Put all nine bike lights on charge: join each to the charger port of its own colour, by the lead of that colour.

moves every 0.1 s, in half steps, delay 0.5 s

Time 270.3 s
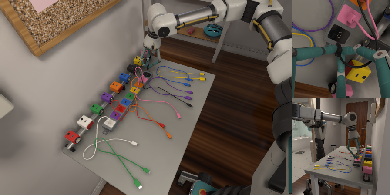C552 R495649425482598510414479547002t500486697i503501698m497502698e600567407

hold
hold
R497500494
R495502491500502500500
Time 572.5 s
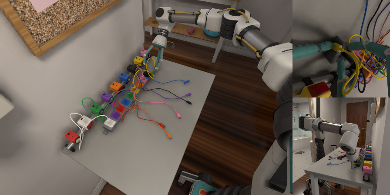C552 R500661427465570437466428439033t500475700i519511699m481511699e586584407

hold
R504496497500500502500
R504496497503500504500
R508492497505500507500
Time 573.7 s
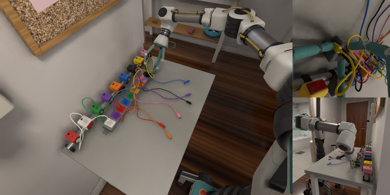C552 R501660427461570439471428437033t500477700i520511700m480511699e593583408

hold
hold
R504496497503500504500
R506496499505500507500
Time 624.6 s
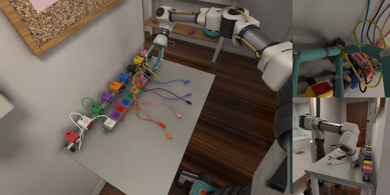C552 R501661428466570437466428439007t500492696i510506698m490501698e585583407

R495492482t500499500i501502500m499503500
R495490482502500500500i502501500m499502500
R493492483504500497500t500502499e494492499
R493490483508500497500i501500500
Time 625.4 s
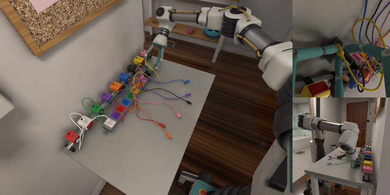C552 R501660427466570438466429439016t500485697i513507698m486502698e587582407

R496496486500500500500t500510497
Rt500511497
Rt500511497
Rt500512497
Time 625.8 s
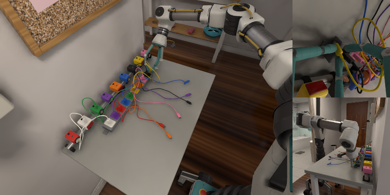C552 R500660426467574441465433435018t500484697i513507698m486503698e589580407

R494492485500498500500
R491492483505494493500t500513497
R489490481512490484500
R487490480519486477500t500513496
R485490478523484474500
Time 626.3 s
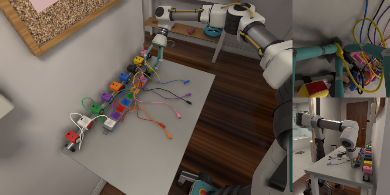C552 R500660426468575442464433435017t500485697i513507698m486503698e590579408

R487492478521484477500t500513496
R487492478519486479500t500514496
R489494479514490486500t500514495
Rt500500501i500500501m502504501
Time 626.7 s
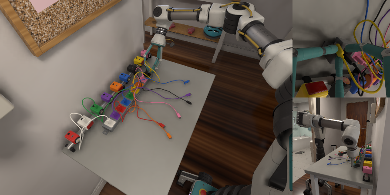C552 R500660427474579444462439431016t500486697i513507698m486503698e588578407

R493496483504498497500t500496502i499499501m504503501
R496496484t500495502i498499501
Ri497498501m504499501
Rt500501500i496498501m504498501
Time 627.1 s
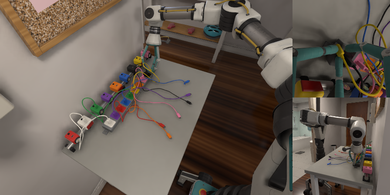C552 R500660426489588454461454421016t500487697i513507698m486503698e583575407

Rt500501500i496498500m505499500
Ri495497500m505498500
Ri495497500m505497500
Ri495497500
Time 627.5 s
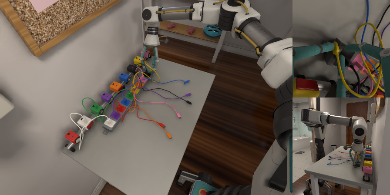C552 R500660425492590456461457419019t500478700i512507699m489505699e581574406

Rt500509497i491495496m508495496
Rt500510497m509495495
Rt500511497i491496495m510495495
Ri491497496
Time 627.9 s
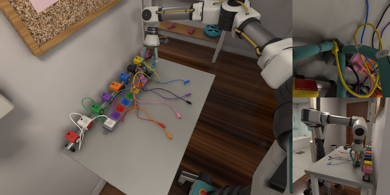C552 R499660424492590456461457419012t500476700i507504700m495503700e581574406

Ri491498497
Rm509497497
hold
hold
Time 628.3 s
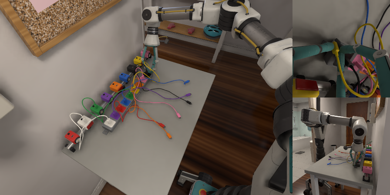C552 R500660425492589456461457419008t500478699i505500699m496501699e581574406

hold
R499496494
hold
R499496496
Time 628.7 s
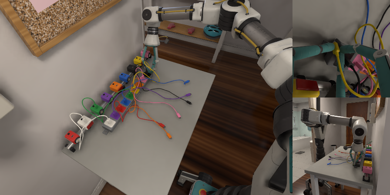C552 R500660425492590456461457419007t500479699i505500699m497500699e581574406

R501496496
R502496498
hold
Rt500508498i489497496m510496496
Rt500509498i488496495m512495495
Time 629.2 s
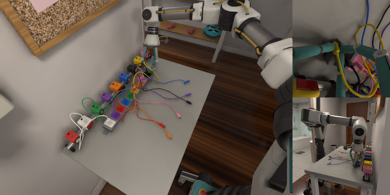C552 R500660425492590456461457419007t500479699i505500699m497500699e581574406

Rt500510498i487495495m513494495
Rt500511497i485494494m514493494
Rt500512496i484493493m516493493
R502492500t500513496i483493492m517492492e488498498
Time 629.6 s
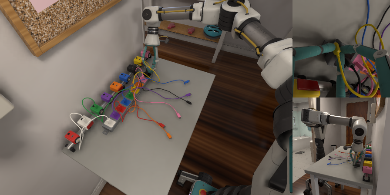C552 R500660425492589456461457419006t500481699i505500699m497500699e581574406

R505484505t500513496i482492492m518491492e488494498
R508474511500506500500t500514496i480491491m519491491
R512464512502516500500t500515495i479490490m521490490
R512460512504528499500t500515495i477489489m522489489
R512460510506538499500t500516494i476488488m523488488
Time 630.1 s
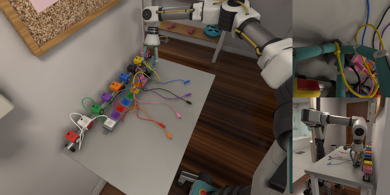C552 R500660425492589456461457419005t500482699i505500699m497500699e581574406

R509464509508544499500t500517494i475488487m525487487
R505466509508546499500t500518493i473487486m526486486
R503468510508548499500t500519493i472486485m527485485
R503468510508548497500i471486485m528485485e540486500
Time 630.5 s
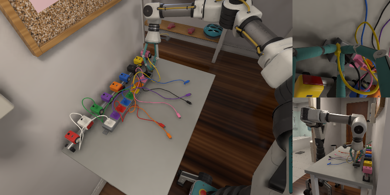C552 R501656428490590457457457421003t500484698i505500699m497500699e582572406

R501468508506548497500t500519493
R497468508506546497500
R495470509506546497500
R494470511505546495500
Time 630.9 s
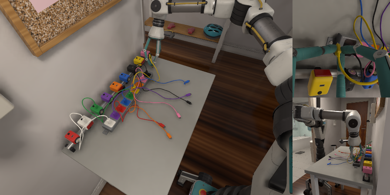C552 R501650430480592465438461432002t500485698i505501699m497500699e593570407

R492472511505548495500
R492474511505548495500
R488476512505548495500e497484496
R486476512505546493500e492484497
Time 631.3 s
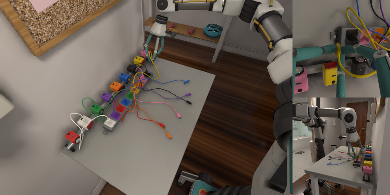C552 R501646433473593475420464451002t500485698i505501699m498500699e601567407

R482476513505546493500e482484499
R480480513505546493500e478488499
R478482515503548493500
R478486513503548493500
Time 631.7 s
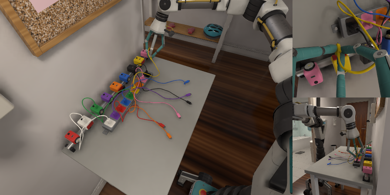C552 R499642436471595486409468474002t500485698i505501699m498500699e604566407

R476488514503548493500
R474492514503548492500
R474494514501546492500
R471498512501544494500
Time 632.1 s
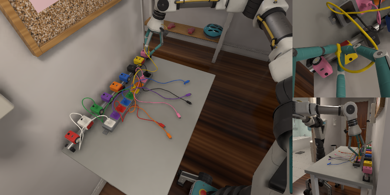C552 R495638440472596498404472503002t500485698i505501699m498500699e601563407

R472502514501536496500e447486494
R472508514501526496500e447494494
R477508511500516498500e457496494
Re475504498
